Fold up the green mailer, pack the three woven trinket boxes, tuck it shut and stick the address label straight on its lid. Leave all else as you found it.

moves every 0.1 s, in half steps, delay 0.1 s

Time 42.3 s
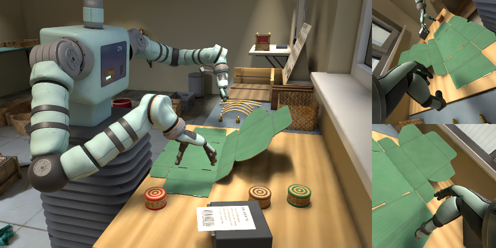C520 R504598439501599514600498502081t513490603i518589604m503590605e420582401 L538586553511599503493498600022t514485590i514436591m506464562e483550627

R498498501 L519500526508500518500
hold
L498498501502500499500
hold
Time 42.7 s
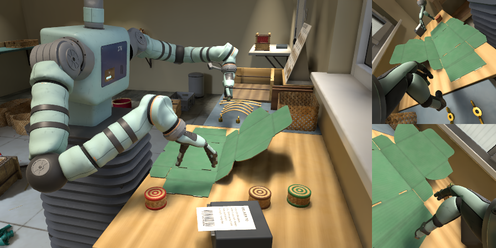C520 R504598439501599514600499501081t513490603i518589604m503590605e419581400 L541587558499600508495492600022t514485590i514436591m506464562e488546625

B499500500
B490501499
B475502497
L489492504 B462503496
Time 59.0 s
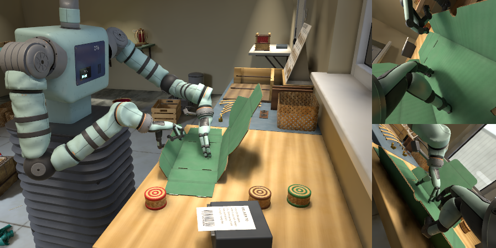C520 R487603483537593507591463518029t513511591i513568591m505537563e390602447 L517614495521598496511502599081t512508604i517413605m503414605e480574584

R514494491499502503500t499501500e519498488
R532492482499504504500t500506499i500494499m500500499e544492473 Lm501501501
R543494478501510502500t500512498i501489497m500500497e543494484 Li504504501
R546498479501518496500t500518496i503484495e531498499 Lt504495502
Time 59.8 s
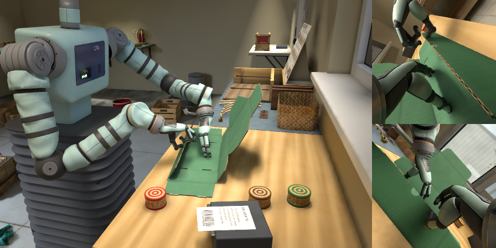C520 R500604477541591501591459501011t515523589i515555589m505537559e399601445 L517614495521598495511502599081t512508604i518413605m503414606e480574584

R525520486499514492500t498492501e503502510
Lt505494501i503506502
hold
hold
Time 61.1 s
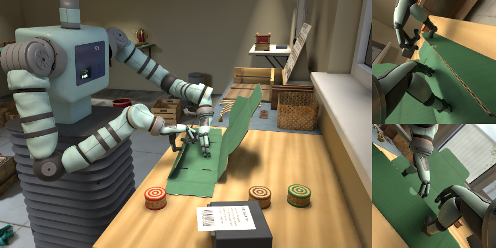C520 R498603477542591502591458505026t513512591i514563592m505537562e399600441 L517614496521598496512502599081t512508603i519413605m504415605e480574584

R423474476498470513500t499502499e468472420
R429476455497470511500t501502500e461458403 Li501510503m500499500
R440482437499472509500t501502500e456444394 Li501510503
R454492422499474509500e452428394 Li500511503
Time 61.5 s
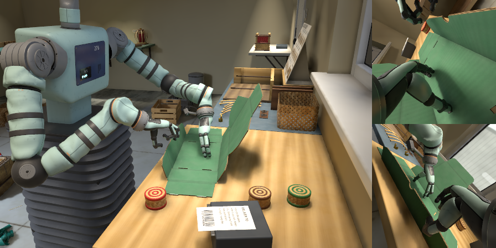C520 R482598473531595509591468526024t512513591i514563592m505537562e392594424 L517614496521598496512502599081t512508603i519413605m503415605e480574584

R468500413498476507500e454418401
R484500436499484504500
R494500475
Li501509502
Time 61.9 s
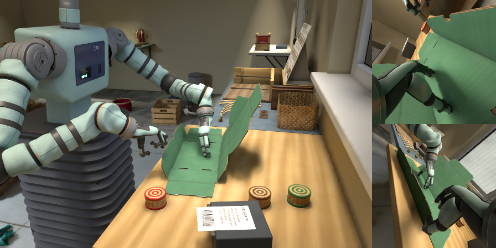C520 R475598457525596512587472541023t513514591i514563592m505537562e383579405 L517614495521598495513502599081t512509603i518415605m504414605e480574584

R501498502
Li501509501
Li501508501
Li501508501
R504500501 Li501507500
Li501506500
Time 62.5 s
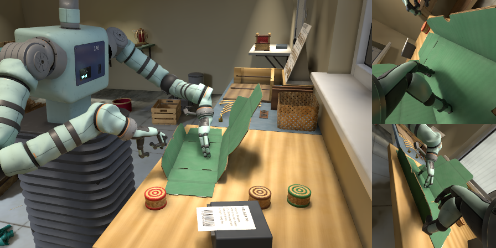C520 R474598456525596512587472541023t513514591i514563592m505537562e383578404 L517614495521598495513502599081t513509603i518416606m504414605e480574584

Li501505500
R501498502
hold
L503520503
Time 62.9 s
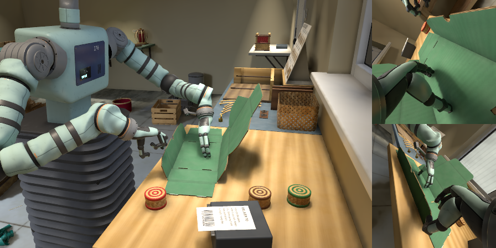C520 R475598456525596512587472541023t513514591i514563592m505537562e383578404 L517614495521598496513502599081t513508604i518414604m504414605e480574584

L513520502500502500500i501507502
L525520498500506500500
L533520498502506499500i499507502
L533522498500506500500i498507502
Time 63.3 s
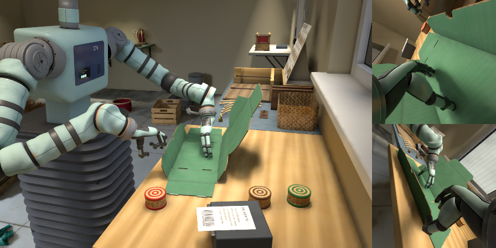C520 R474598456525596512587472541023t513514591i514563592m505537562e383578404 L519614495520598495516501599081t523509603i520414605m504414605e481573583

Lt496494501i497507502
Lt493494501i497507502
L509522503t491494501i496507502
Lt489494501
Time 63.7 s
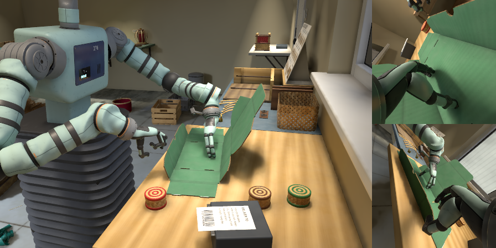C520 R474598456525596512587472541023t513514591i514563592m505537562e383578404 L521614494520598495518501598081t526509603i519414605m504414605e482572580

R510508499 L504516505497496499500t487494501
R525536498 L490496507498486501500t485493501
R537558497 L476482510497478503500t485493500
R539564496 L467480515497472509500t492499500
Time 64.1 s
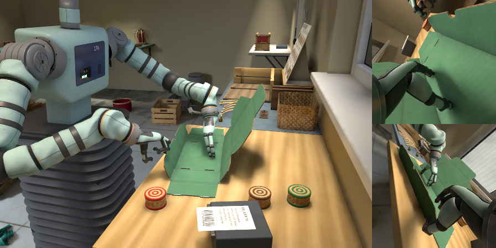C520 R478604456525596513587472541023t513515591i514563592m505537562e384580405 L520613495519598498510501599074t514504604i516419607m504414605e482572582

R529556499 L465486522497468516500t499503501i501496499
R513530502 L467492521497468518500t502504501i502494498
L471498520497470518500
Rm500500502 L476508516499474515500t502501500i501497499
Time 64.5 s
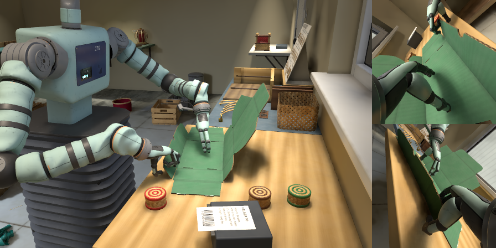C520 R484613455525596512587472541023t513515591i514563592m505537561e387583409 L513611499508600499486502599078t511506604i517417606m504414605e479574588

R500500500 L483516512500482513500
L492524507501490508500
R506498500500498500500m501500502 L497524503
R530490497500492500500 L497518503500500500500t501500500
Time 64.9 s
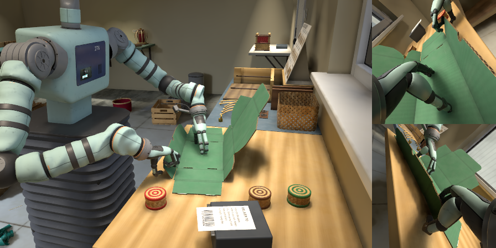C520 R484613455525596512587472542023t513515591i514563592m505537562e387583409 L510614501501600498474502597080t512507604i518415605m504414604e476577591

R554488498500484500500 L499518503m500500501
R560492504498474501500m500500503e576472480
R556498512498466501500e575470485 Lt503500500
R551500522501464502500 Lt503499501m501499502
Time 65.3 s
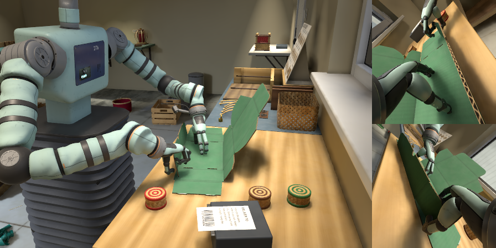C520 R494611455523596515579472555022t513515591i514563592m506536559e399579405 L509614500501600498474502597081t511508604i518415605m503415604e476577591

R544500534503466501500 Lt503498501
R534496542503466501500t501501499 Lt504498501
R525494545504466505500m499500499
R514494546504466507500 Lt503498500
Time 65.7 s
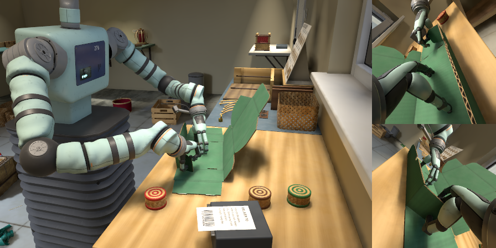C520 R503611463516596522562473573023t513514591i514563592m506537564e414574406 L510614501501600497474503597080t512508604i518415605m504415605e476577591

R507494548506466506500
R500496552507466508500t503503499m500499498 Lt504498501m500498502
R492498555507466508500m500498497 Lt504497501
R483500554507466508500t507506498m500496495
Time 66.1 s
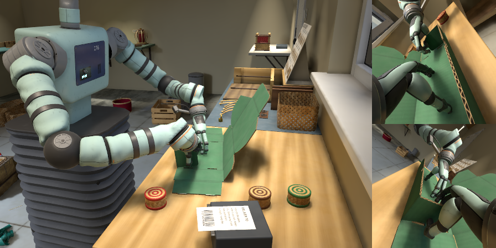C520 R503610472503596527542474587029t507510592i514563592m505540566e426572411 L510614500502600497474503597081t512508604i518415605m504415605e475577591

R475502552507468510500t508508497
R463506549507472510500t512510497m501494492 Lt504496500m499497501
R459508544509478508500t513512496 Lt504495501m498495501
R473504527508490504500t513513495m501494491
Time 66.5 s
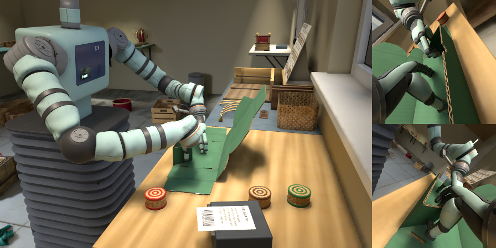C520 R497612482490596528521475594031t507509592i514564592m505541568e433572416 L510614501502600496475504597081t512510603i518415605m505417605e475577592

R495498506504502501500t514513494m500494491 Lt504493501m497494501
R522492483505518494500t511513494m500494491 Lt504492501m497495501
R540484466503532489500t511512494m500493491 Lt504493501m497495501
R536484461500536487500t508511493m500495494
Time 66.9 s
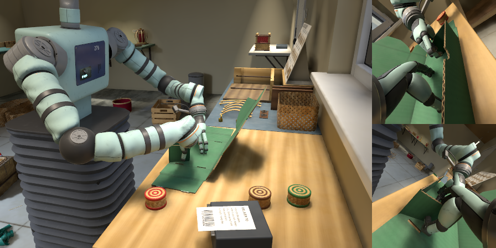C520 R498611481495596528523474594024t517514592i514564592m505538561e433572417 L510614501502600497475503597080t512507603i518415605m504415606e475577591

R524490457498536488500m500497496
R519496454498534488500t501502498m500501503
R513498450497534490500t495496503 Lt505496501m497496500
R507500441498534494500t494494505
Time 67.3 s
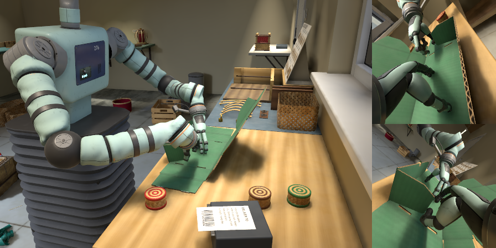C520 R504610472511596525544473586014t521523585i514564592m505535559e426573411 L509614501501600497475503597079t512506604i518415605m504414606e476577591

R498496435498532501500t493493505m500502503
R492486429501528508500m500501502
R487476426501522516500
R487472426502518518500t499499500
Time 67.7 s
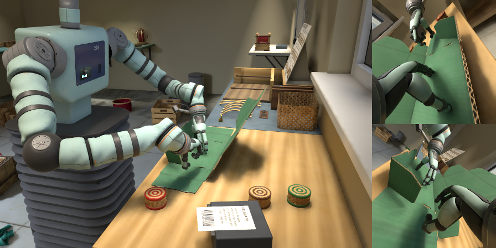C520 R503608457513597522563475573022t514516591i514564592m505537562e418571404 L509614501501600497475503597080t512507604i518415605m503415605e476577591

R487470426502518518500
R487470425502518520500 Lm498495500
R488474435502514518500
R493484464501508510500
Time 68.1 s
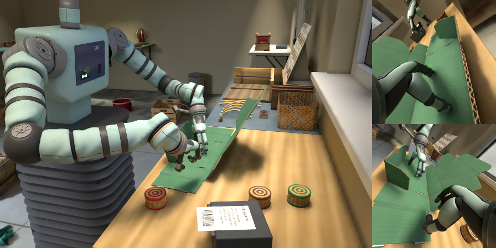C520 R500601441502597522576484564022t514515591i514564592m505536563e413562397 L509614501501600497475503597080t512507604i518415605m503415605e476577591

R499494490
Lt506496501m498494501
hold
R502502499501504502500
R502508499506516506500
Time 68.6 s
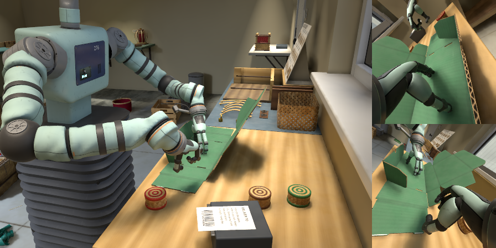C520 R499600438500597522577486562022t514515591i514564592m505536563e413559395 L510614501501600497475503597080t512507604i518415605m503415605e476577591

R502512499512526511500
R504512499512530513500
R504512499512532513500 Lm498493500
R504514499514532510500
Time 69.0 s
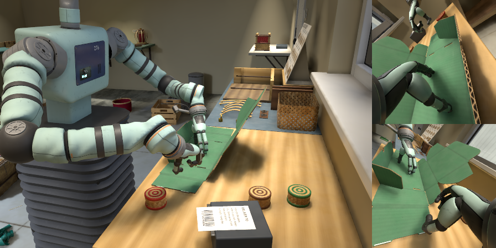C520 R499603438497596529588488547022t514515591i514564592m505536563e411560395 L510614501502600497475503597080t512507604i518415605m503415605e476577591

R504514499514530510500
R504514499512530513500
R510514497512532513500
R521514493514530512500
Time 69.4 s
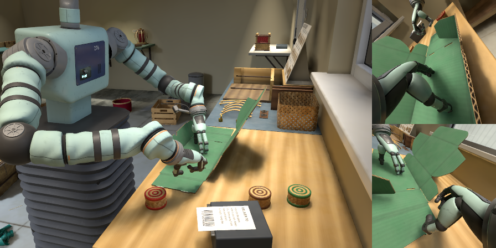C520 R500606438497592540597493524022t514515591i514564592m505536563e410561395 L510614501501600497475503597081t513507603i518415605m503413605e476577591

R531516492517528514500
R541518489517528514500
R546518494516526512500 Lm499495501
R543520511513520508500
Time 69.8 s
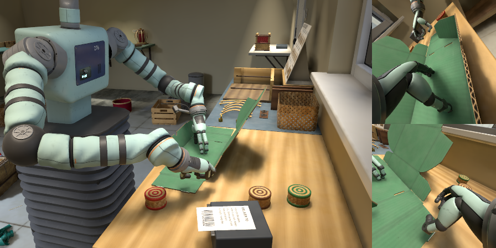C520 R507609437498586552600502501022t514515591i514564592m505536563e414563397 L510614501501600498475503597081t513507604i518415605m503413605e476577591

R535522531508514504500 Lm499496501
R525524545503506501500
R509516548 Lt506496500
R474498538497494497500
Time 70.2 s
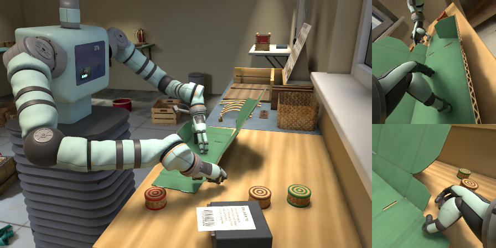C520 R515614443500582558599507491022t514515591i514564592m505536563e421567403 L510614501501600497475503597081t513507604i518415605m503413605e476577591

R448484529494486494500
R450482522489478491500 Lt507496500
R464484518484470490500 Lt506496500m499498500
R478488515484468488500
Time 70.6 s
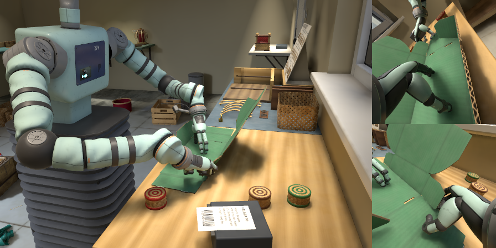C520 R507613450498585553600502500022t514515591i513564592m505536563e416567401 L510614501502600498475503597080t513507603i518415605m503413605e476577591

R486492515483468486500
R488494516483470486500i500499499 Lt504497501
R492494515481470487500 Lm499499501
R495492516481470485500
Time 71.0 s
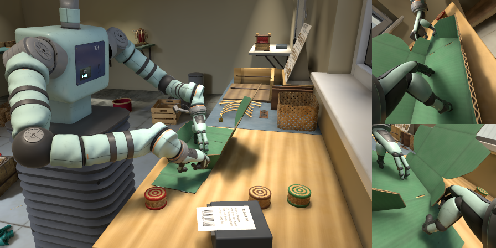C520 R503611453496591540597494524023t514515591i513564592m505536563e416565399 L510614501501600498475502597080t514507603i518415605m504413605e476577591

R499492517483470485500
R501494516483470485500
R502494518483470485500 Lt503495500
R504494520480470483500
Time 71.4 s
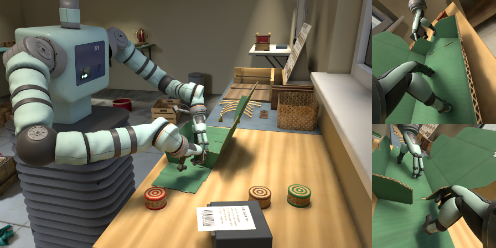C520 R502610456499596526588488547022t514515591i514563591m505536563e418564400 L510614501501600498475503597081t514508603i518415605m503414605e476577591

R507496521480472483500
R511498522480472483500 Lt503496501m499499502
R515498522480472483500 Lm499500502
R520498525478474484500i500500501
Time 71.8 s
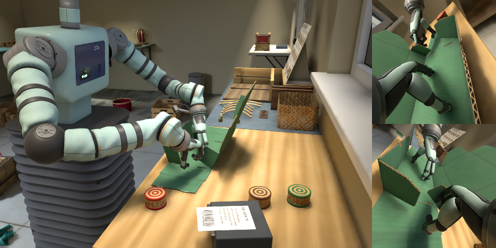C520 R504610460508599512573486567022t514515591i514563591m505536563e422564402 L510614501501600498474502597080t514507603i518415605m503413605e476577591

R525500526480474483500 Lm499500501
R529506524484472484500 Lt503495501
R537510524486470483500
R549516522488470483500i500501500 Lt502496500
